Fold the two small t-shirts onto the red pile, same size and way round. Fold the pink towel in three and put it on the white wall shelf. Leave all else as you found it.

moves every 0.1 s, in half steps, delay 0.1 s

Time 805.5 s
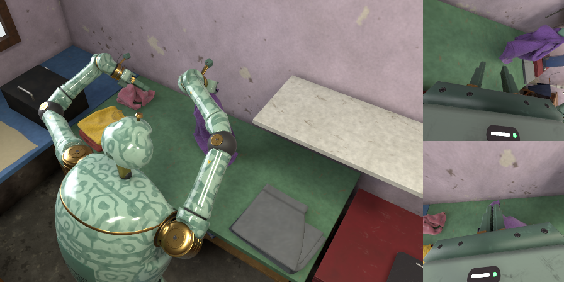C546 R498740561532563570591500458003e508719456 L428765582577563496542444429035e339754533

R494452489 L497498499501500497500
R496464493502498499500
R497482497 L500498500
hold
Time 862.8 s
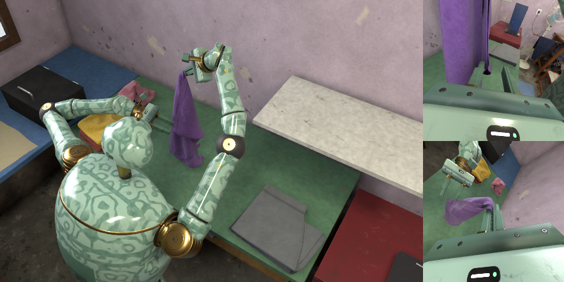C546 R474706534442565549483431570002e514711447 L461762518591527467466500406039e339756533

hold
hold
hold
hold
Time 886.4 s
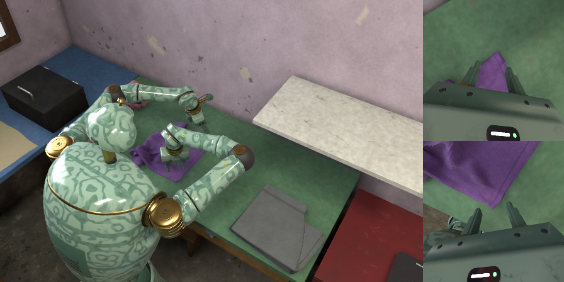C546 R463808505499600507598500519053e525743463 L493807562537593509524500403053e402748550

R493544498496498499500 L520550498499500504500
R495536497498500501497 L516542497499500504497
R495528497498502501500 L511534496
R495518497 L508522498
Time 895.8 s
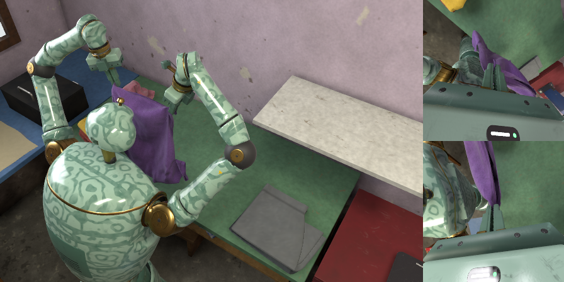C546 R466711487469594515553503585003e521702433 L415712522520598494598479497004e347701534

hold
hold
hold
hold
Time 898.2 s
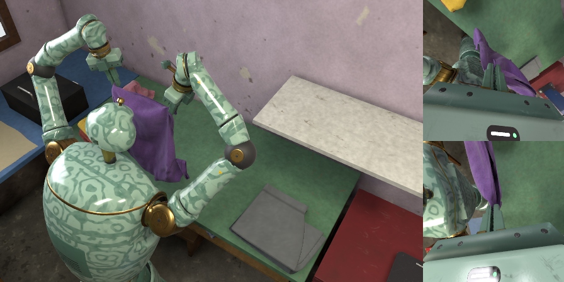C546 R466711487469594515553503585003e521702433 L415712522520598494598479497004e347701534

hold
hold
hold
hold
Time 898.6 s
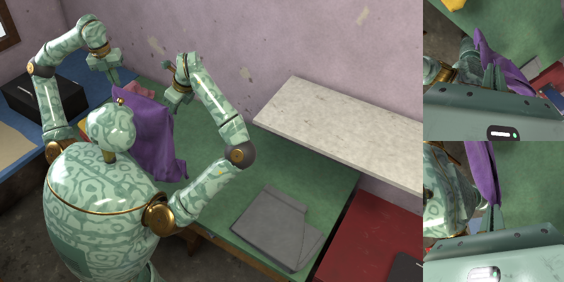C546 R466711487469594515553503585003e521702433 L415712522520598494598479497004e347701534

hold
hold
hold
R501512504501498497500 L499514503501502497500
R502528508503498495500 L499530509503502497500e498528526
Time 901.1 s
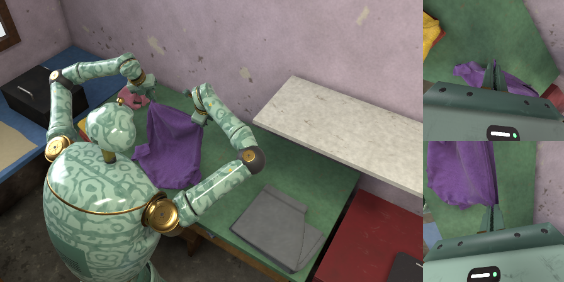C546 R491762526497594535546470584003e530724445 L439763561533593517594469487004e351730553

R527542538506502494500 L527542538507498496500
R527544538506500492500 L525542538507498496500
R524542536506500492500 L525542538507500496500
R524542536506502494500 L527542538508500498500
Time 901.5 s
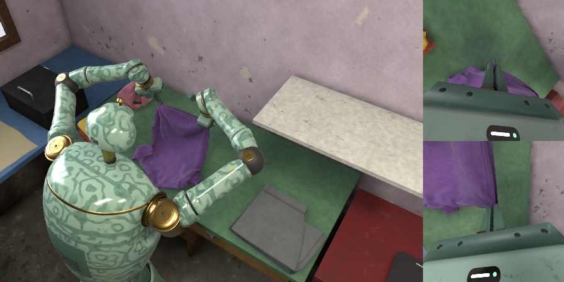C546 R498771535502592539545464582003e531729449 L445772570535591521594467486004e355735555

R526544536506502494500 L527542538506498498500
R526546534506500492500 L524542536505498496500
R524544534504500492500 L522544535507500496500
R521544533504502494500 L522546535506500498500
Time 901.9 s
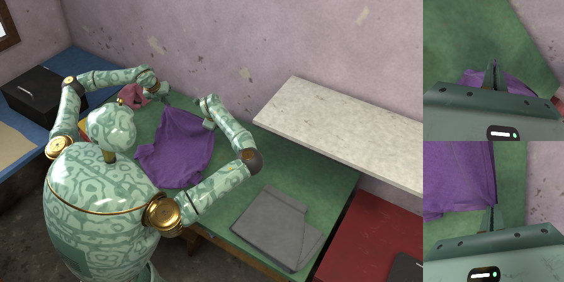C546 R503782543507590542543459580003e530735453 L451783578536590525593466485004e359741557

R521546533506502494500 L524546534506500498500e520520504
R523548532 L523546532505500496500e516520503
R523548531505500496500 L521548531505498496500
R523548531506500494500 L523548532505498496500
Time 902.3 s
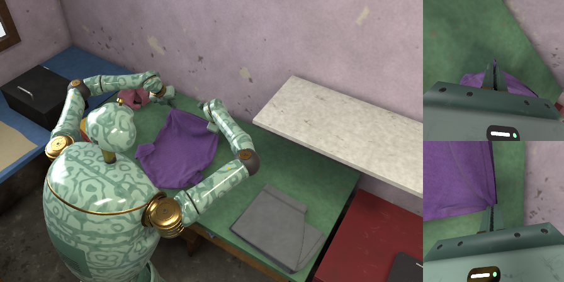C546 R508793551511589545543455579003e529742458 L456794586538588528592465484004e363746558

R523548531504502494500 L523546532508500498500
R521548531504502494500 L521548531508500498500
R521548531504500494500 L521548533505498496500
R523548532504500494500 L523548532505500496500
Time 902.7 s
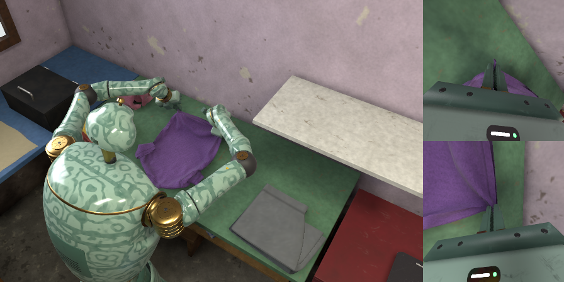C546 R513804558515587548541451577003e527749462 L461805593539586532592465483004e369752559

R523548532505500496500 L523546532505500496500
R523546531507500496500 L523544532505500496500
R522540529 L520540529
R517534526503500497500 L517534526504500499500
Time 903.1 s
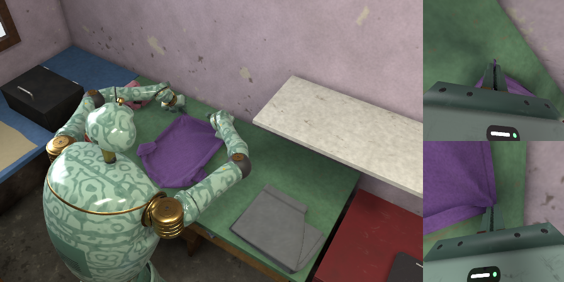C546 R518815565517585551540447575003e523757466 L466816601541584535591463482004e375760558

R512526519503500497500 L512524519504500499500
R508516512 L508516512503498497500
R504506505 L504506505
R500502500502500499500 L501500502
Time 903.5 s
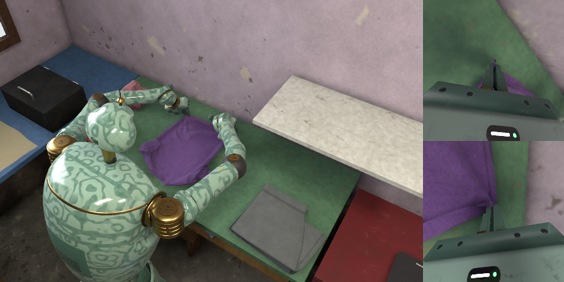C546 R521820569518584552539446574003e520762470 L469821605542583537591462482004e380764557

hold
hold
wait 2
R500500500500500500513 L500498500500500500513
hold
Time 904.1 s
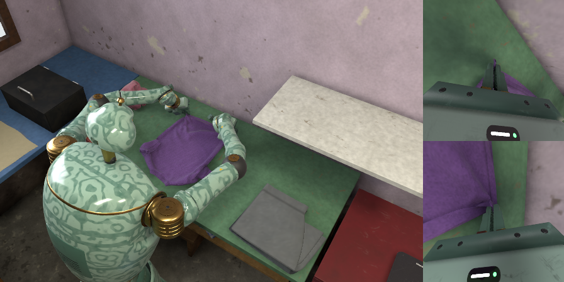C546 R521820569518583552539445574003e520762469 L469821605542583537591462482004e380764557

R499502498
hold
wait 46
R501506496498502501520 L498498501500500500519
R506496494498504501500 L493492504
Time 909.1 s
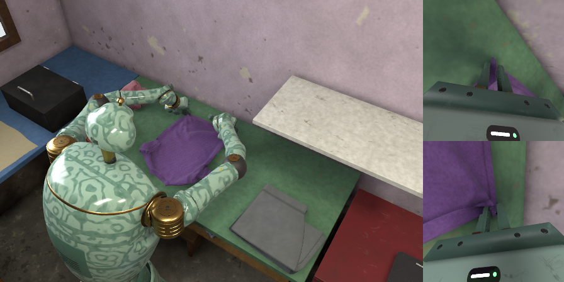C546 R521819570518583553539444573016e520762469 L469821605542583537591462482017e380764557

R511486490496510501523 L487480511500502500529
R512468492494520502500 L483458512
R508446491495528504500 L482436508
R496438489498530507500 L483434499501504504500
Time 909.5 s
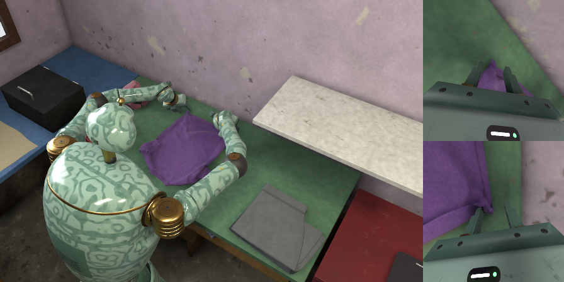C546 R523815569522584550546446571047e520758470 L467816607542583536591462481046e377762558

R490448489502530512500 L483444493501510508500
R486460488503528516500 L481454487499512511500
R479462488503528516496 L479456481499510511497
R472462486503530516500 L477458474499510511500
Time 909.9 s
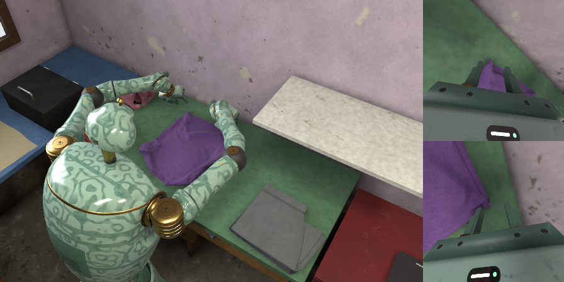C546 R522804566525586544565451558047e519751470 L463804606540585534591467476046e374754558

R470464485503530516500 L475460468499512511500
R467468483503530516500 L474462466499512511500
R467470481503528516500 L476464464499512511500
R464470480501528516500 L474464460499510511500
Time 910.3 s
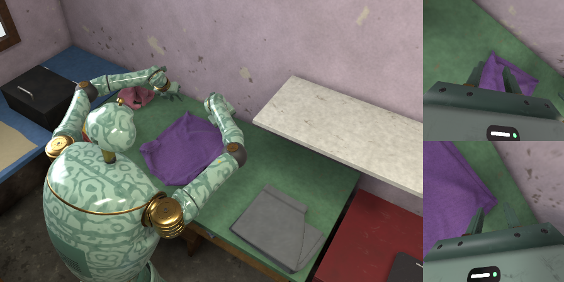C546 R515796563524588541582459540043e519746470 L457795600536588531591474468043e370747558

R464470480501530516497 L474466458499510511497
R465472478503530516500 L474466458499512511500
R467470477503528516500 L476468459499512511500
R470468474503528516500 L477468461499510511500
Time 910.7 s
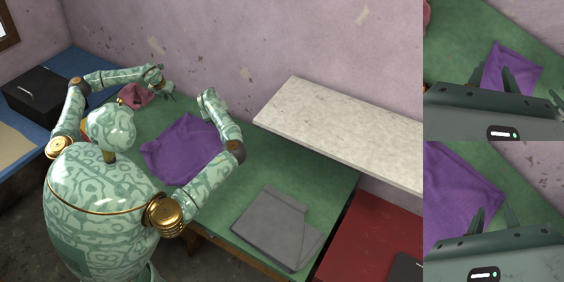C546 R507790558522590537593469519040e519742469 L452787591531591528590481460040e365741557

R472468473501530515500 L477468461499508509500
R474468471500530513500 L477468461497508509500
R471468469498530513500 L477468461497508509500e491464490
R472466465498530513500 L476470459497506509500e489470491
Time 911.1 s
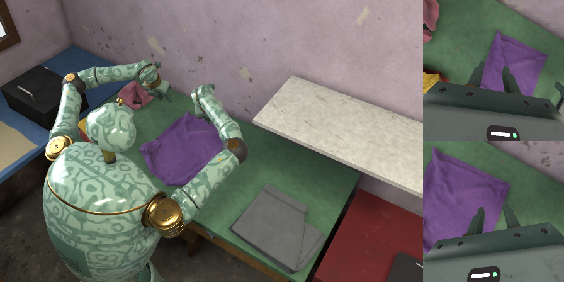C546 R501783552520592533598480497040e519738468 L447780582526593525588488454040e361736556

R473466462498530513500e501486496 L476470457497506511500e491474490
R472468461497530511500e501476489 L476470457497508511500
R472468459497530511500 L476472457495506510500
R471466457498532513500 L475472456497506509500
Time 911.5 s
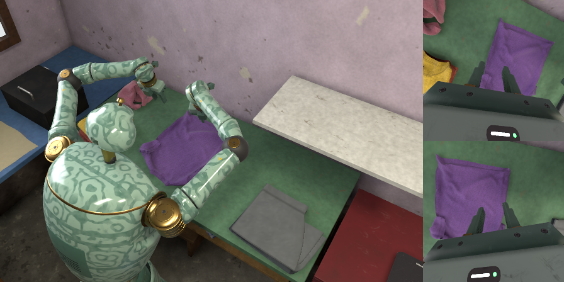C546 R495775544518594528596489474040e519733466 L442773573520595522586494449040e359729554

R471468457498530513500 L474474454497506509500
R474470458497526511500 L478476457497506509500
R478476463497524509500 L482480464496506508500
R484482471498518507500 L486486471497504505500
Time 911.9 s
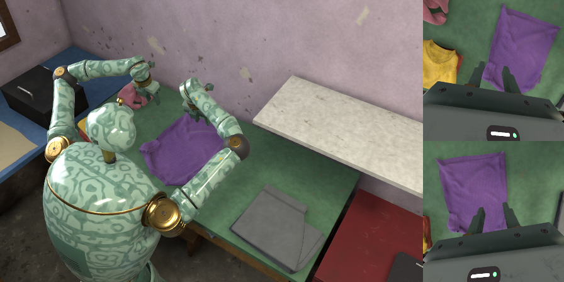C546 R489768535515596522588497453040e520729463 L436768564515597519584498446040e356724552

R489486480499512504500 L489490480499502504500
R494492489499506503500
R497498497 L499498496
hold
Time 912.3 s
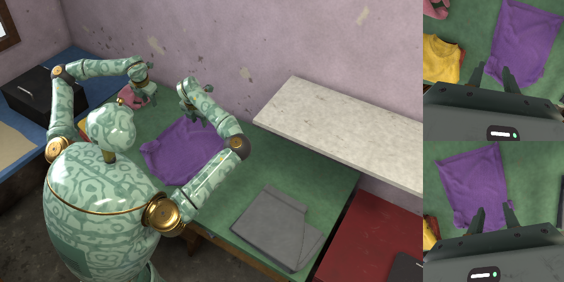C546 R487765530514597520583500444040e521727462 L434765560512598518583500444040e356722551

hold
B500501499
B502505489
B506513472
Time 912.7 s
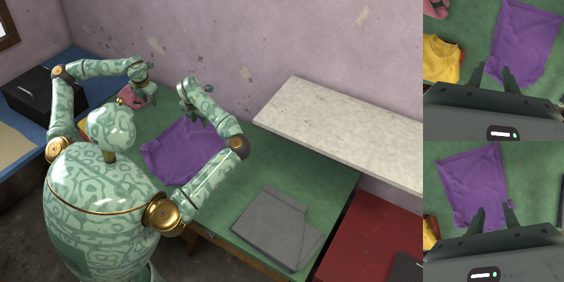C546 R487766530514597520583500444040e521727462 L434765559512598518583500444040e356722551

B510522455
B512526447
B512525449
B509519459
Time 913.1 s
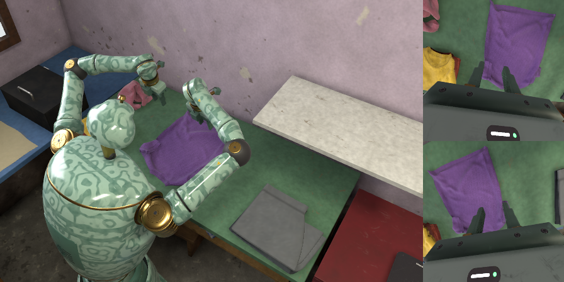C546 R494766527516597518576500434040e520727455 L446766563514598516575500434040e367722563

B505511476
hold
hold
hold
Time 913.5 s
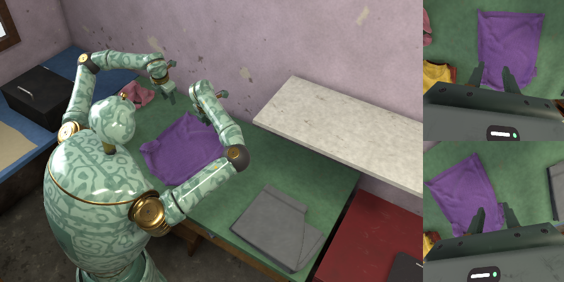C546 R500766525517597517570500428040e519727450 L454766564515598515570500428040e376722571

hold
hold
R482508502504498505500 L501508508502498499500
R463520503508494510500 L504518520503496497500
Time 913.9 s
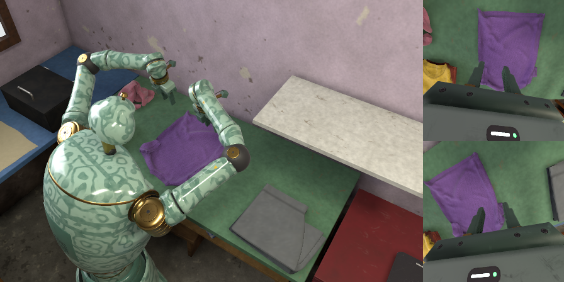C546 R499766525517597517570500429040e519727450 L454766564515598515570500429040e376722571

R445534505509492516500 L506532532503496497500
R429542508513490521497 L509540539505494496500
R423546510514488523500 L510542545504492494500
R423546508514488523500 L508542546504492494500
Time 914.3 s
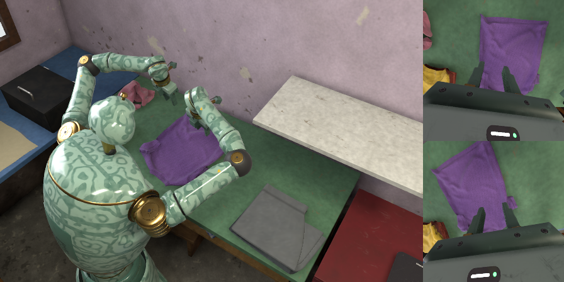C546 R488773526505597524573513433037e521736452 L455772570517597518572501431040e375726573

R422546506514488523500 L508544544507494496500
R423544508516488522500 L510542543507494496500
R423544508516488522500 L510542543506492494500
R422544506514488523497 L508542544506492494500
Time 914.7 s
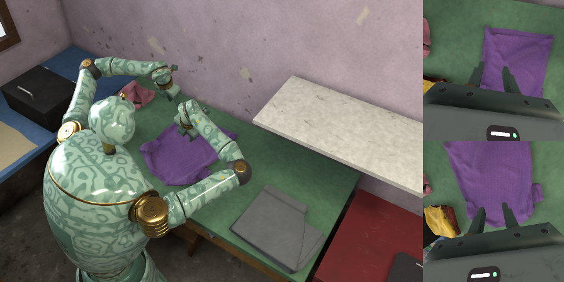C546 R471783528487593534575532443037e522751454 L458782580519595523576501435040e375732575

R422544506514488523497 L508542544505494496500
R424542506514488523500 L510542543505494496500
R424542506514488523500 L510542543507492496500
R424542506516488522500 L508540544506492494500
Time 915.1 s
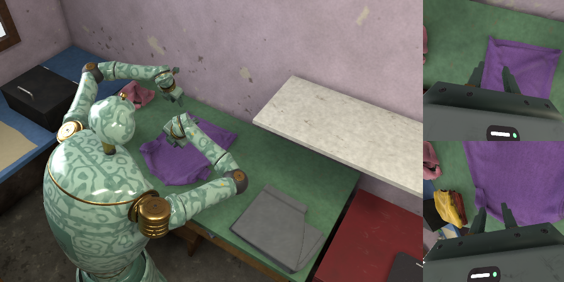C546 R454793530468585542573550454034e520767456 L460792590521594528579501439040e376738576

R432538505514490518500 L509536539504494494500
R442532504512492517500 L507532534505494496500
R454524502509494514500 L506524523
R469516502505496509500 L503514516503498497500
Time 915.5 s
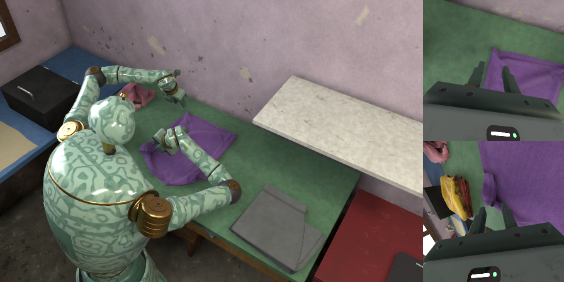C546 R439802531452575546567565465034e515783456 L461801599522592532583500444040e377744577

R485508499 L501506508
R496502499501498502500
hold
hold
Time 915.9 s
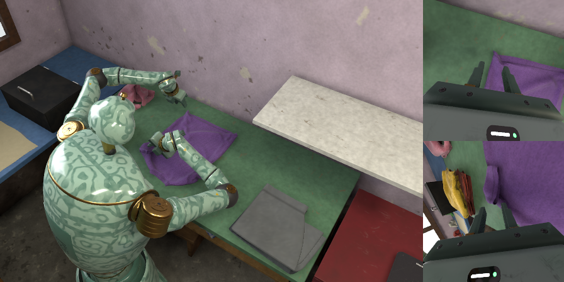C546 R435804531448571547565569468034e513787456 L462803601523591534583500444040e377745577

hold
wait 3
R499498498 L499496498
hold
hold
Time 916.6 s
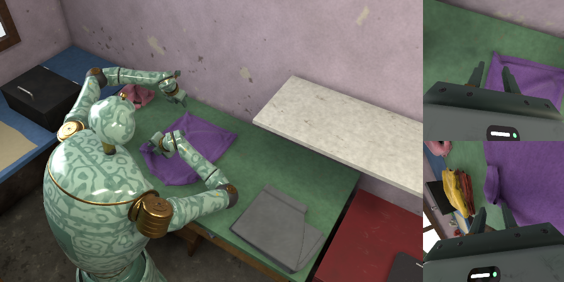C546 R435804531448571547565569468034e513787456 L462803601523591534583500444040e377745577

hold
R498506501498504501500 L503508501
R495512504495508504500 L506516504
R490520508492512507500 L508526506
R487524511490514509500 L512532505
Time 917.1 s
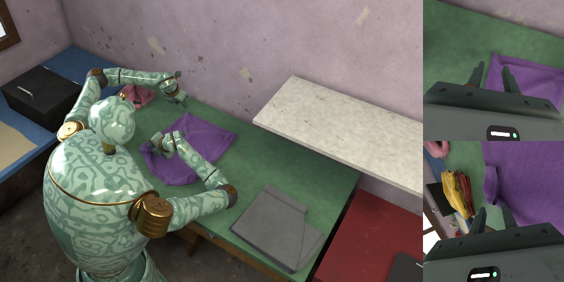C546 R435805532448571547563569465034e512788456 L463804602523591534583500444040e378746577

R483526512490514509500 L513534506
R483526512490516509500 L510536505
R480524515490514509500 L508534506500500500500
R480524517494510506500 L508534506
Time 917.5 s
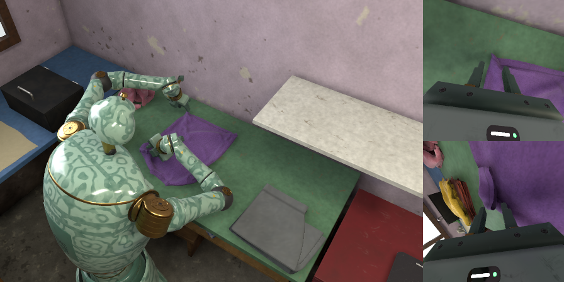C546 R431811534448571547553570453034e508793458 L465812603523591534583500444040e382750577

R480520517 L506530504
R480518515498502501500 L503526503
R481512512 L501520504
R488508508 L501514502
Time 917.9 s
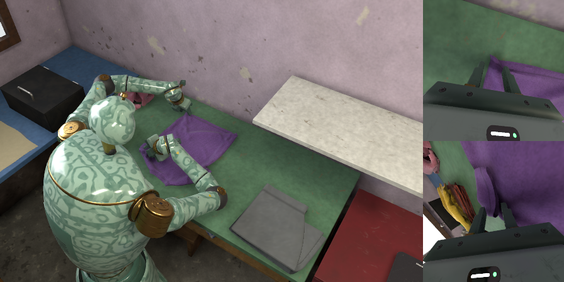C546 R427816538448571547549570448034e503796461 L467819604523591534583500444040e384754577

R495504504
L499500498
hold
hold
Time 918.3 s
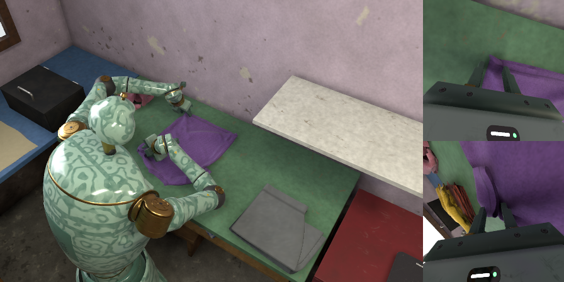C546 R425817540448571547549570447033e501796462 L467821605523591534583500444040e384755577

R498504501500500500490
R498504501500500500490
R497504503500500500490
R496502501502500499490
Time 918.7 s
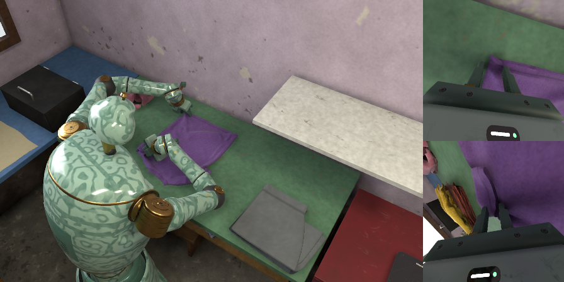C546 R425818540448572547549570447015e501797462 L467822605523591534583500444040e384755577

R497500499502500499492
R499500498500500500495
R500498500500500500505
R500498500500500500495
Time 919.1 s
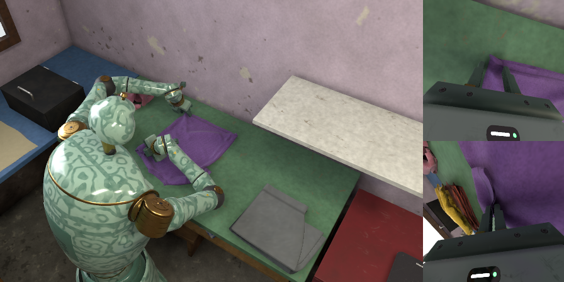C546 R425818540449571547549570448008e500797462 L467821605523591534583500444040e384755577

hold
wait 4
L500500500
L500502500
L500502500
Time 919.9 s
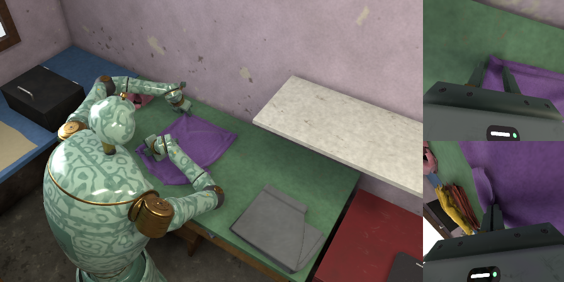C546 R425818540449571547549570448002e500797462 L467822605523591534583500444040e384755577

L500502500
L500502500
L500502500
L502502499
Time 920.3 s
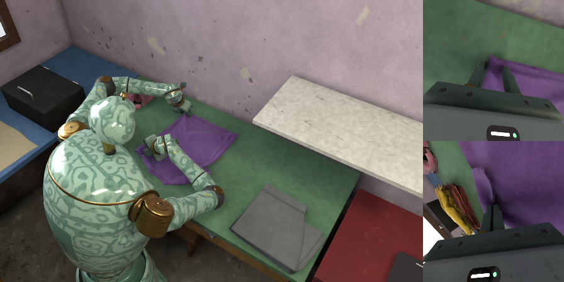C546 R425818540449571547549570448002e500797462 L467822605523591534583500444040e384756577

L503502501
L500502500500500500493
L501502497
L503502497501500502493
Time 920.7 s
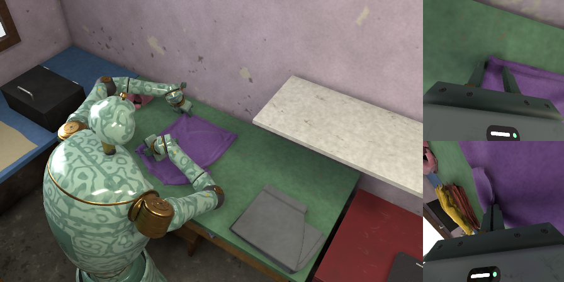C546 R425818540449571547549570448002e500797462 L467823605523591534583500444033e385756577

L503502497
L503502497500500500490
L505502496500500500490
L503502497500500500496
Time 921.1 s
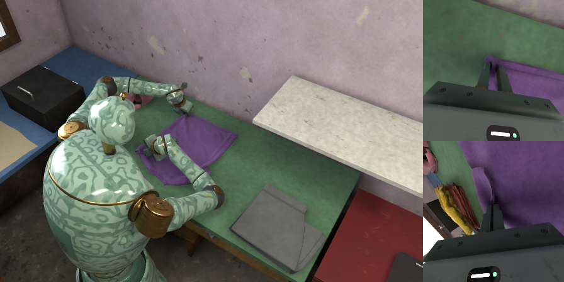C546 R425818540449571547549570448002e500797462 L468823605523591534583500444016e386756577

L503504497
L503504497500500500494
L504502494500500500494
L503504497
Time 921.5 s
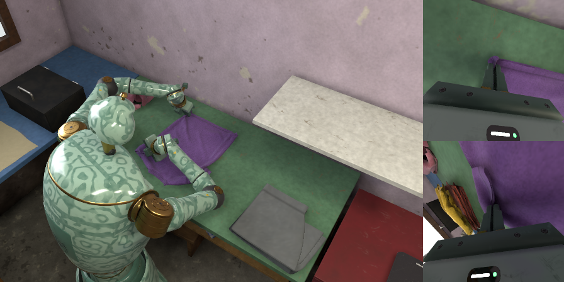C546 R425818540449571547549570448002e500797462 L469823604523591534583500444004e387756577

hold
hold
hold
R504490499 L499498498501500502500
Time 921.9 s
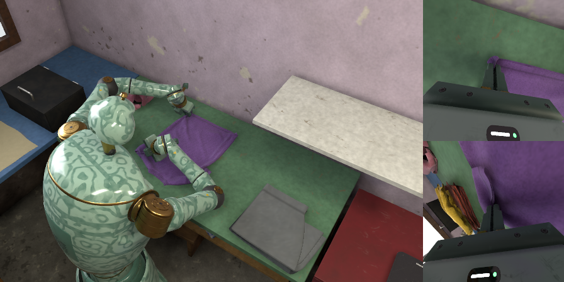C546 R425818540449571547549570448002e500797462 L470823604523591534583500444004e387756576

R510478497 L501490497501498502500
R515468495 L503480495503498503500
R518462492 L502472493503498503500
R522464491 L504474492503498503500
